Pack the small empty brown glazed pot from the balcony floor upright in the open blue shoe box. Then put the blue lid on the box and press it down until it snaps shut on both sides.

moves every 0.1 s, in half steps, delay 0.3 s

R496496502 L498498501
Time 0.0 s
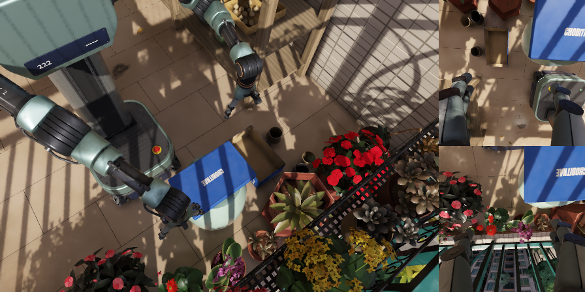C565 R475742295500600500581500559126t500425646i512574647m488574647e410655332 L529744409500600500419500441126t500575645i512426647m488426647e491679479

hold
R493498499
R489500496
R487502490502502499500e489518500
R484504488e485530500
R479506483501502497500e483536501
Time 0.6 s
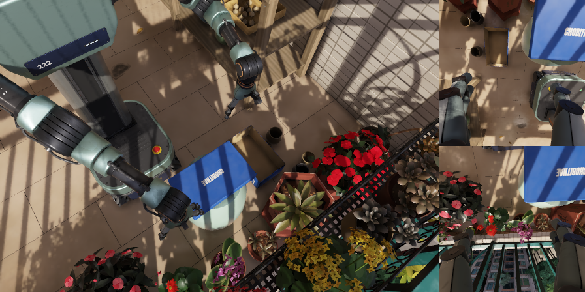C565 R474742294500600500581500559126t500425646i512574647m488574647e410656332 L529744409500600500419500441126t500575645i512426647m488426647e491679479

R474506481e480538500
R466506478501502497500
R461506476
R455508476502502499500
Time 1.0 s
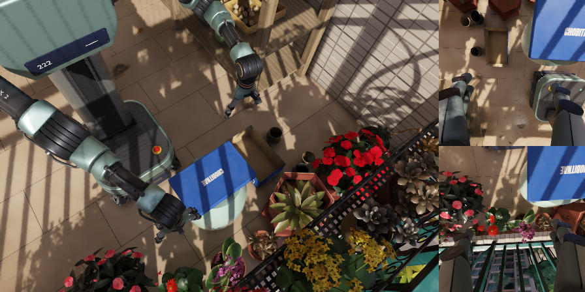C565 R471744291501600501582499557126t500425646i512574647m488574647e406663333 L529744409500600500419500441126t500575645i512426647m488426647e491679479

R450508476
R445508479
R441506480
R436504485
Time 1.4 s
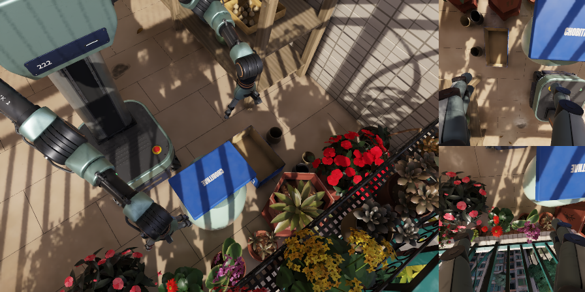C565 R463745286502600502583497556126t500425646i512574647m488574647e402672334 L529744409500600500419500441126t500575645i512426647m488426647e491679479

R436500489
R438500493498500501500
R440500494
R445498498498500501500
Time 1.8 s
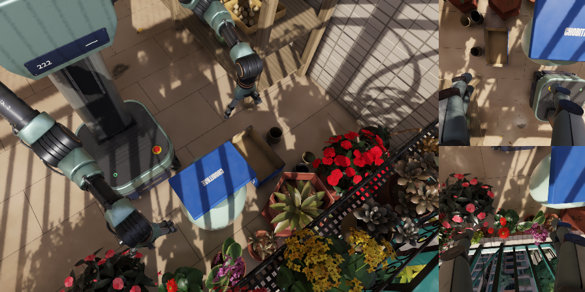C565 R449747282502600502583497556126t500425646i512574647m488574647e392685337 L529744409500600500419500441126t500575645i512426647m488426647e491679479

R452496500
R459496501499500503500
R466496502499498503500
R475496502
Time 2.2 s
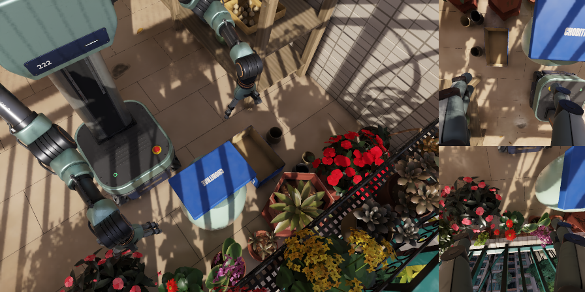C565 R437747281502600501583498556126t500425646i512574647m488574647e384692341 L529744409500600500419500441126t500575645i512426647m488426647e491679479

R485496500
R492498501
hold
hold
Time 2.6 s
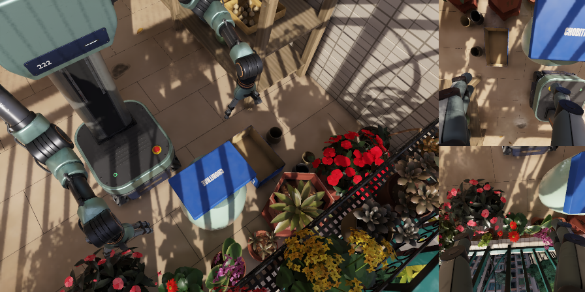C565 R432746281501600500582499557126t500425646i512574647m488574647e381695342 L529744409500600500419500441126t500575645i512426647m488426647e491679479

hold
hold
hold
R498496501
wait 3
R493492490497502497500 L511502506499494498500t500492500i500508500m500508500
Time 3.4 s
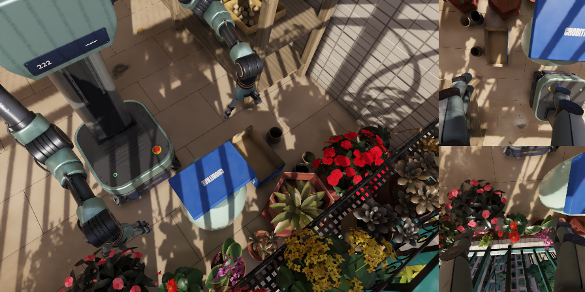C565 R432746281500600500582500557126t500425646i512574647m488574647e381695342 L529744409500600500419500441126t500575645i512426647m488426647e491679479

R489482476490504493500 L527510512498484496500t500488500i500512500m500512500
R485466456485506487500 L549520522497472493500t500489500i500511500m500511500
R478450442479508483500 L567528532495462489500t500498500i500501500m500501500
R473436433475510478500 L583530544495456485500t500491502i500506502m500506502
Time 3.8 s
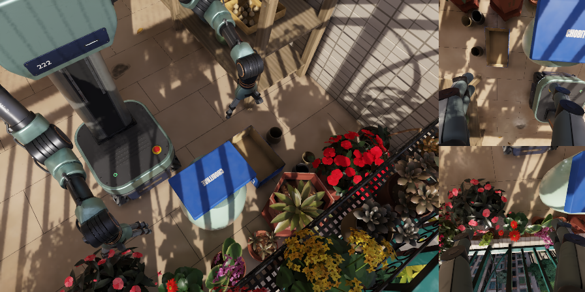C565 R431744279503600497583500556126t500425646i512574647m488574647e380695342 L532746410501600500422500437118t500568646i512433647m488433647e491678479

R472428436472508477500 L589528552495454483500t500500499i500502500m500502500
R472422442472506477500 L590524559492454482500t500499499
R472416447471506478500 L588520566494454481500t500499500i500501500m500501500
R474412457471504478500 L583514568494456481500t500486502i500510501m500510501
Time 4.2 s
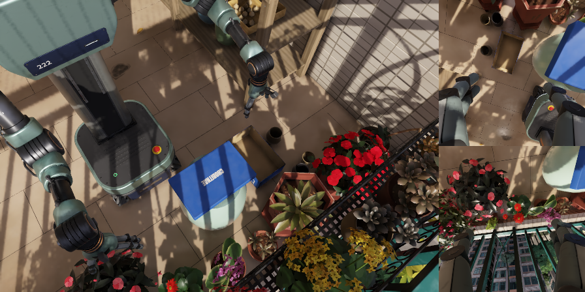C565 R426732265516596479586497551126t500425646i512574647m488574647e371698339 L549752419511599498445504416103t500560647i512440648m488440648e493676480

R476406465471500478500 L582510571493458479500t500497501i500502500m500502500
R475404474471498478500 L578504577495462478500t500491500i500507500m500507500
R477402482470498481500 L574500579495462478500t500508498i500494498m500494498
R479398492470496481500 L570496578495464478500i500495499m500495499
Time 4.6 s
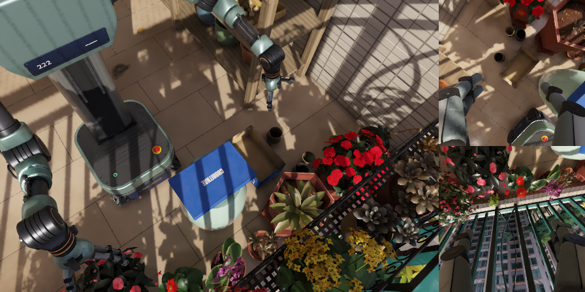C565 R421712255531586458586493550126t500425646i512574647m488574647e362699336 L569756433525597498477504403092t500554647i512445648m488445648e495672481

R483400501470494481500 L558492571494470481500i500494499m500494499
R484400514472490482500 L541490554496478486500
R486400522472488482500 L524492535498486490500
R490404531473488484500 L512494517
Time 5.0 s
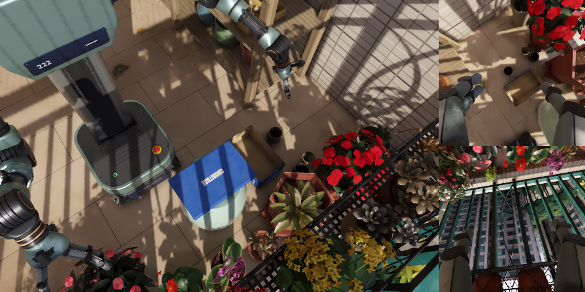C565 R418691253543569442584493554126t500425646i512574647m488574647e352700334 L584756450538592502503501400103t500561646i512441647m488441647e497669482

R491406539471488484500 L503496507501498497500
R494416546475486487500
R495428548479486487500
R497446537485488491500
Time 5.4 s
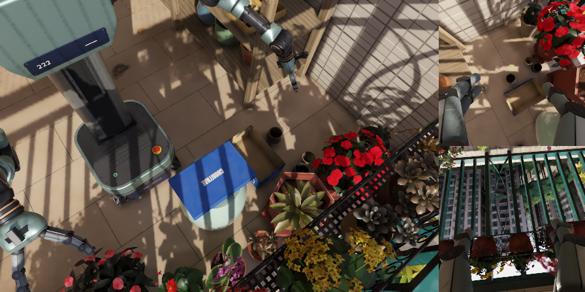C565 R416669259556550434578496563126t500425646i512574647m488574647e342699331 L588755455542591504509500400105t500562645i512440647m488440647e497669482

R497468523489492496500
R497484512494496496500
hold
hold
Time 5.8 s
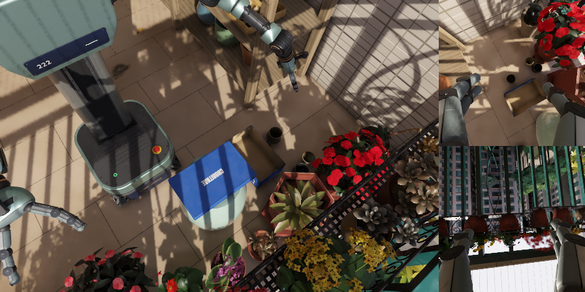C565 R416657267564538434572499569126t500425646i512574647m488574647e336698330 L588755455542591504510500400105t500562645i512440647m488440647e497669482

hold
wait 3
L496494500
hold
hold
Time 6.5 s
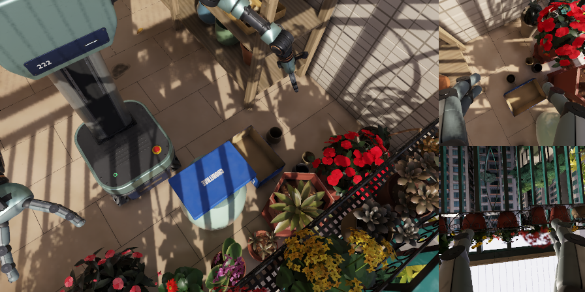C565 R416657267565537434572499570126t500425646i512574647m488574647e335697330 L588755455542591504509500400105t500562645i512440647m488440647e497669482

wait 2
R496502500 L498502501
R496510500e499510498 L498508501e500512500
R496518502e504520498 L498514501e501518502
R498524501e505528498 L498522501e501526502
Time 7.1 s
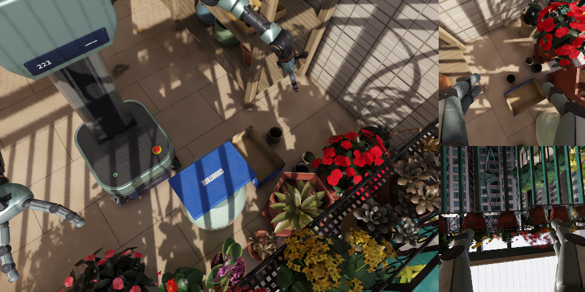C565 R416657267565537434572499570126t500425646i512574647m488574647e334697330 L588755455542591504509500400105t500562645i512440647m488440647e497669482

R498530501e504532498 L498530501e500532500
R497538499e502538499 L498538501e499540498
R496546500e499544503 L498544501e498548496
R496550502e498546505 L498548501e498552495
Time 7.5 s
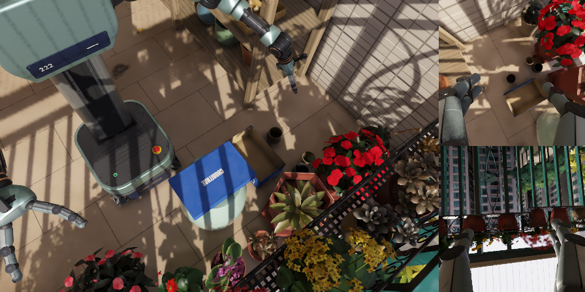C565 R416662267565537434572499570126t500425646i512574647m488574647e334703330 L588760455542591504509500400105t500562645i512440647m488440647e497674482

R498550501e498546505 L497548499e498552495
R498546501e500546504 L499544498e500550496
R497542499e502542499 L500540500e499544498
R498540501e502540499 L498538501e500542500
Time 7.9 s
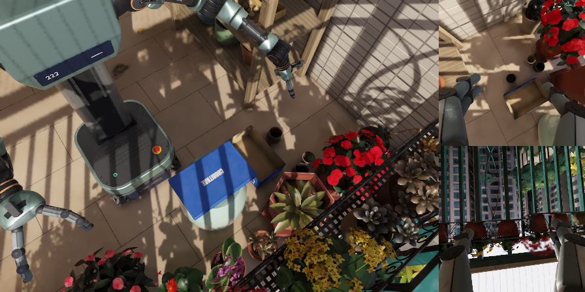C565 R416672267565537434572499570126t500425646i512574647m488574647e334713331 L588771455542591504509500400105t500562645i512440647m488440647e497685481

R496542502e502542499 L496538502e500542500
R496542502e502542499 L498540501e500542500
R497544499e502544499 L498542501e499546498
R497540499e503542497 L498538501e500542500
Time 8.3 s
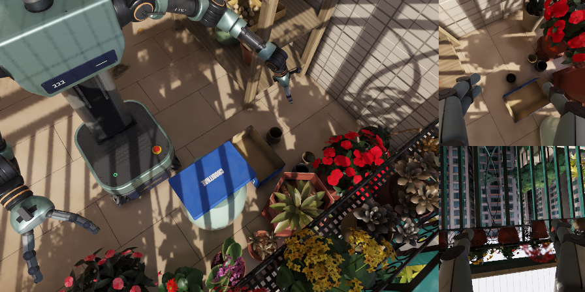C565 R416682267565537434572499570126t500425646i512574647m488574647e334722331 L588780455542591504509500400105t500562645i512440647m488440647e497694481

R498542501e502542499 L498540501e500544500
R496538502e502540499 L500538500e500542500
R498542501e500544500 L499542498e499546498
R498540501e504542498 L498538501e500542500
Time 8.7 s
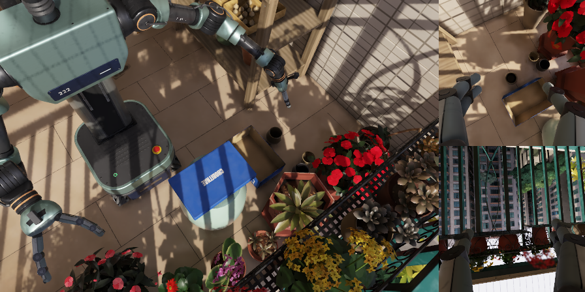C565 R416691267565537434572499570126t500425646i512574647m488574647e334732331 L588789455542591504510500400105t500562645i512440647m488440647e497704481

R498542501e503542501 L498540501e500544500
R498538501e502540499 L498538501e500542500
R497540499e501542497 L497538499e500542500
R497540499e501542497 L500538500e500542500
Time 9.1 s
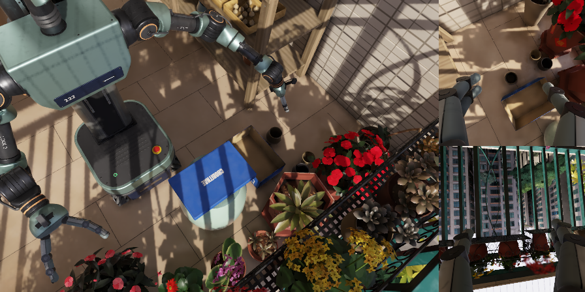C565 R416701267565537434572499570126t500425646i512574647m488574647e334741331 L588799455542591504509500400105t500562645i512440647m488440647e497713481

R496544502e500544500 L500540500e499544498
R498542501e501544502 L498540501e499544498
R498538501e502540499 L498536501e500540500
R498538501e502540499 L498536501e500540500
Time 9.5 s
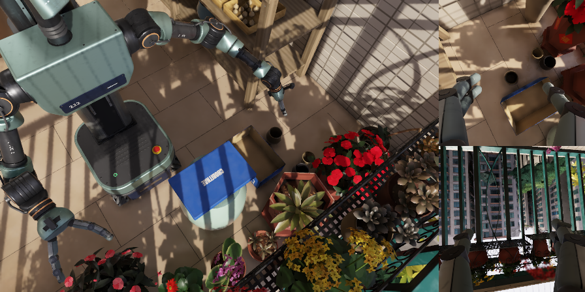C565 R416709267565537434572499570126t500425646i512574647m488574647e334748331 L588807455542591504509500400105t500562645i512440647m488440647e497720481

R498540501e502540499 L498538501e500542500
R497542499e500540500 L500540500e499544498
R497540499e501542497 L499538498e499544498
R498542501e502542499 L497540499e500544500
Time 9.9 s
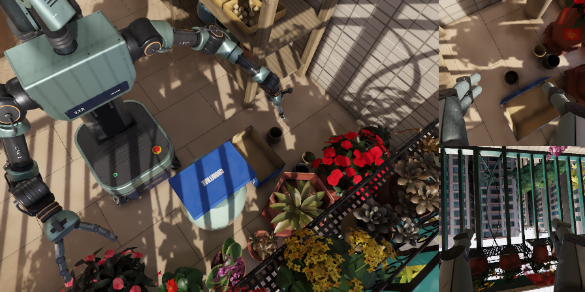C565 R416719267565537434572499570126t500425646i512574647m488574647e334759331 L588817455542591504509500400105t500562645i512440647m488440647e497731481

R498538501e502542499 L498538501e500542500
R498540501e500540500 L498540501e499542498
R498540501e500540500 L500538500e499542498
R498538501e502540499 L500536500e500540500
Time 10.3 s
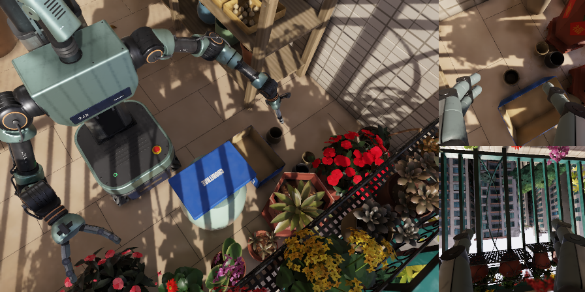C565 R416728267565537434572499570126t500425646i512574647m488574647e334769331 L587826455542591504509500400105t500562645i512440647m488440647e497741481

R498534501e504538494 L500532500e502536504
R498526501e506536489 L498524501e503528507
R497518499e505524491 L498516501e502520505
R497510499e503512497 L500508500e501512502
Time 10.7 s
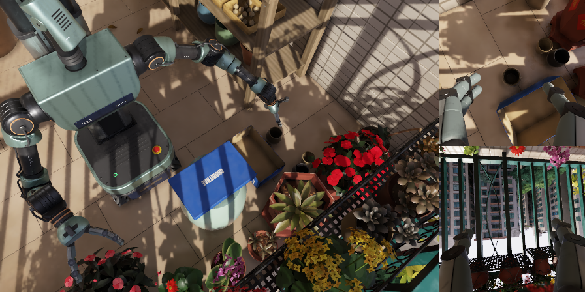C565 R416737267565537434572499570126t500425646i512574647m488574647e334777331 L588835455542591504509500400105t500562645i512440647m488440647e497749481

hold
hold
hold
R498504501 L498502501
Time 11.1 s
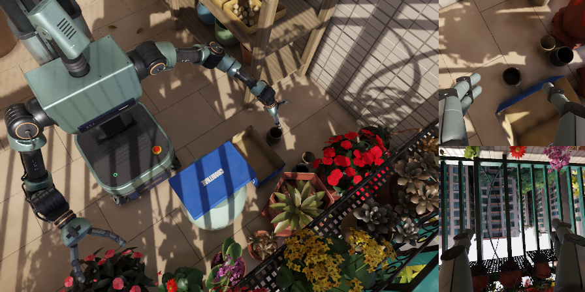C565 R416740267565537434572499570126t500425646i512574647m488574647e335781330 L588838455542591504509500400105t500562645i512440647m488440647e497752482

R498514501e501514502 L498512501e499516498
R498526501e502528499 L498526501e500528500
R498538501e502538499 L500536500e500540500
R498546501e497544503 L500544500e499548494
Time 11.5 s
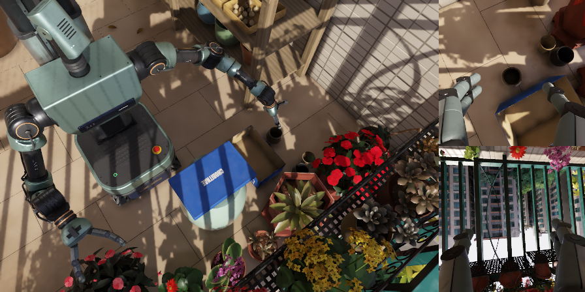C565 R416742267565537434572499570126t500425646i512574647m488574647e334782330 L588840455542591504509500400105t500562645i512440647m488440647e497753482

R498554501e495548509 L500552500e498556490
R497546499e498544505 L500546500e498550495
R498542501e500542500 L500540500e499544498
R498538501e502540499 L498536501e500540500
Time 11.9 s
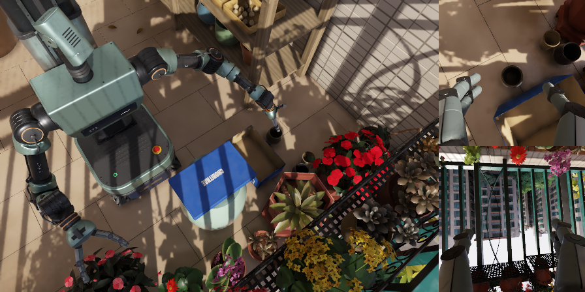C565 R416752267565537434572499570126t500425646i512574647m488574647e334791331 L588850455542591504509500400105t500562645i512440647m488440647e497763481

R498542501e503542501 L498540501e500542500
R498540501e502542499 L498538501e500542500
R498540501e501542497 L500538500e500542500
R498540501e501542497 L500538500e500542500
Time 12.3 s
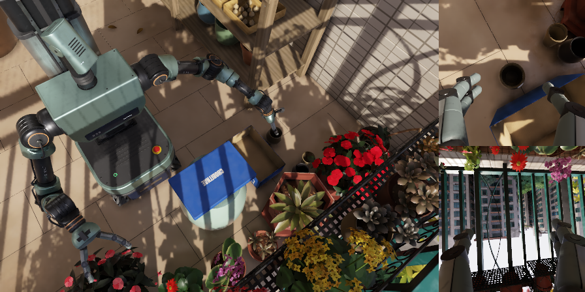C565 R416761267565537434572499570126t500425646i512574647m488574647e334800331 L588859455542591504509500400105t500562645i512440647m488440647e497773481

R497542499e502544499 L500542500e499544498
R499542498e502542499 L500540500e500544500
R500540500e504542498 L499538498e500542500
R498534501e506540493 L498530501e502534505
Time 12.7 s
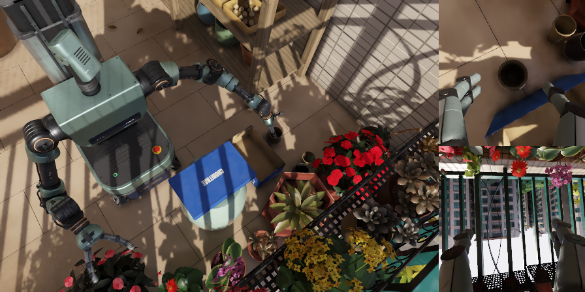C565 R416770267565537434572499570126t500425646i512574647m488574647e334810331 L588868455542591504509500400105t500562645i512440647m488440647e497782481

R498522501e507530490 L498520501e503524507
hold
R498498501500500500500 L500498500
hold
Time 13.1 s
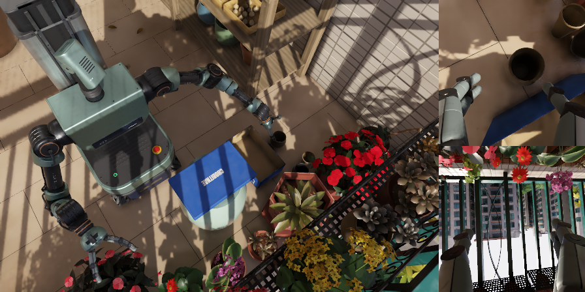C565 R416778267565537434572499570126t500425646i512574647m488574647e335818330 L587876455542591504509500400105t500562645i512440647m488440647e497789482

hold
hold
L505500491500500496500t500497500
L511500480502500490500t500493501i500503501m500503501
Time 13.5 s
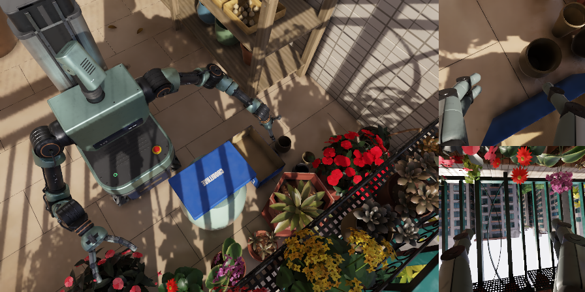C565 R416777267565537434572499570126t500425646i512574647m488574647e335818330 L588876455542591504509500400105t500562645i512440647m488440647e497789482

L519500465502500484500t500497500i500503500m500503500
L524498455502500479500t500495501i500504501m500504501
L523496457503500481500t500490501i500508501m500508501
L516494467500500485500t500484500i500512501m500512501
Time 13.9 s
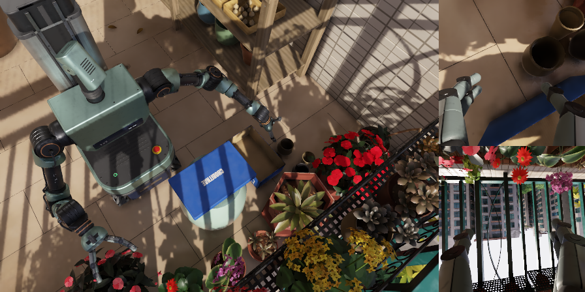C565 R416778267565537434572499570126t500425646i512574647m488574647e335818330 L590876450548588505509500400098t500557646i512442647m488442647e496793479

L507496482t500505499i500498499m500498499
Lt500510499
L500496500
hold
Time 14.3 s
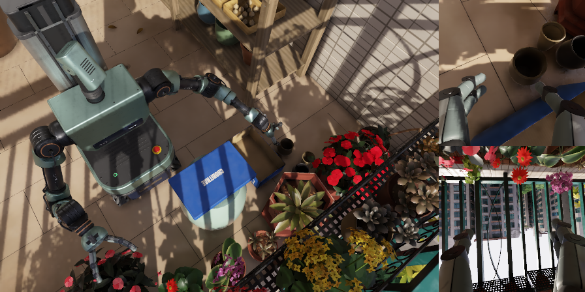C565 R416778267565537434572499570126t500425646i512574647m488574647e335818330 L594876443557582505509500400080t500547646i512450648m488450648e495798475

hold
hold
hold
hold
L512494501501500497500t500495500i500505500m500505500
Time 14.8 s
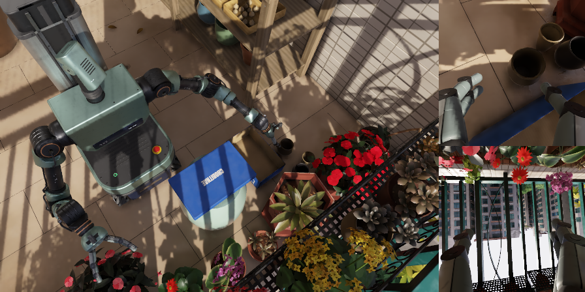C565 R416778267565537434572499570126t500425646i512574647m488574647e335818330 L594876443557582505509500400098t500558646i512443646m488443646e495798475

L525490502501500493500t500487500i500512500m500512500
L538486503502498490500t500488500i500512500m500512500
L543484503502498490500i500512500m500512500
L538486503500498491500t500496500i500512500m500512500
L526488504501498493500t500497500i500512500m500512500
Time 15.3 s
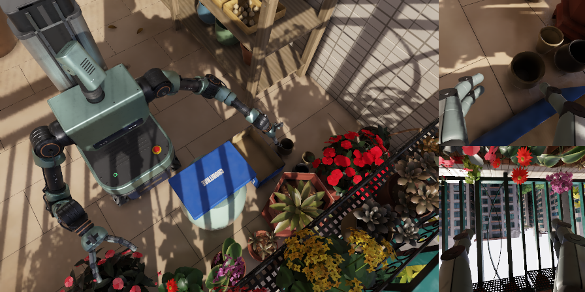C565 R416778267565537434572499570126t500425646i512574647m488574647e335818330 L597875444559580506510500400084t500551646i512450646m488450646e496799472

L514492502t500495500i500512500m500512500
L504496500t500493500i500512500m500512500
L500498500499500498500t500489500i500511500m500511500
Lt500488500i500505500m500505500
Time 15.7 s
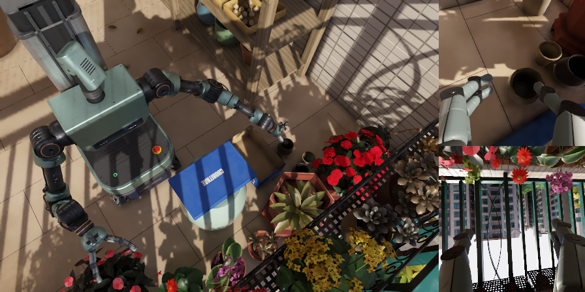C565 R416778267565537434572499570126t500425646i512574647m488574647e335818330 L605872444563577507511500401064t500545646i512463646m488463646e498799467

L500496500t500488500i500504500m500504500
Lt500498500
Lt500492497i500509498m500509498
Lt500497499i500501500m500501500
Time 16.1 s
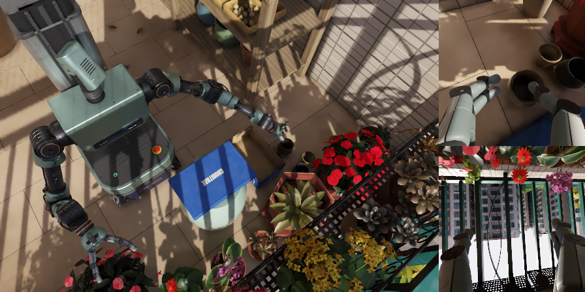C565 R416778267565537434572499570126t500425646i512574647m488574647e335818330 L605872444564577507511500401042t500533646i512474647m488474647e498800467

L500498500t500489497i500506498m500506498
L500504500t500500501i500499501m500499501
L503512501t500494499i500504499m500504499
L505522502t500503502i500496501m500496501
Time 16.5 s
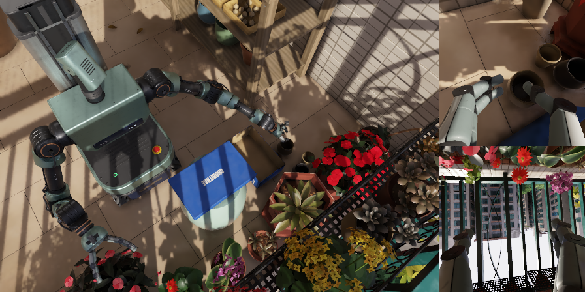C565 R416778267565537434572499570126t500425646i512574647m488574647e335818330 L605872444564577507511500401030t500526644i512479646m488479646e498800467

L510530502t500502501
L507536501
L506538499
L504532500
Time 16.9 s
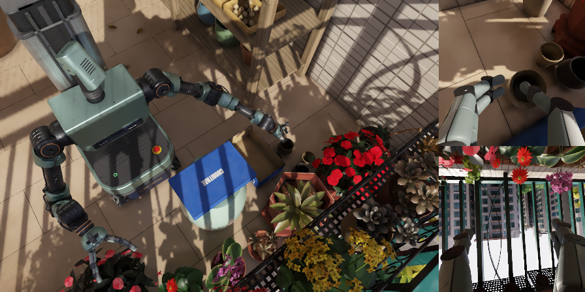C565 R416778267565537434572499570126t500425646i512574647m488574647e335818330 L606876445564577507511500401027t500523645i512479646m488479646e499801461

L502522499
L499514498
L499506498
hold
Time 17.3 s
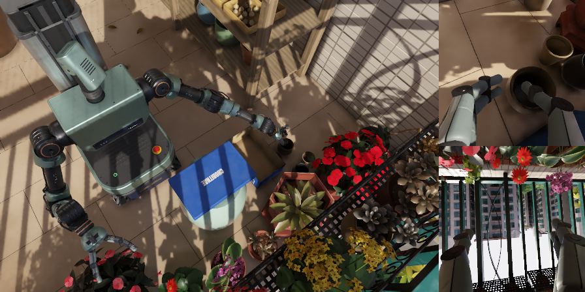C565 R416778267565537434572499570126t500425646i512574647m488574647e335818330 L608884445564577507511500401031t500525645i512476646m488476646e501802452

L500498500
hold
hold
hold
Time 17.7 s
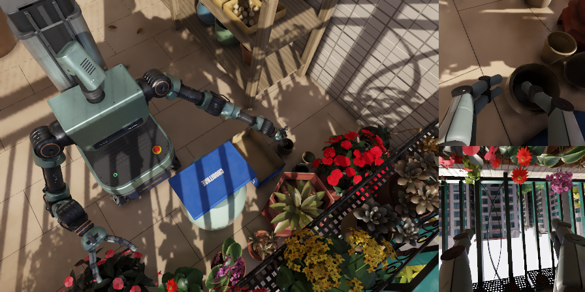C565 R416778267565537434572499570126t500425646i512574647m488574647e335818330 L608886444564577507511500401032t500525645i512476646m488476646e502802450

hold
hold
L501496502
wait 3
Lt500496500i500504500m500504500
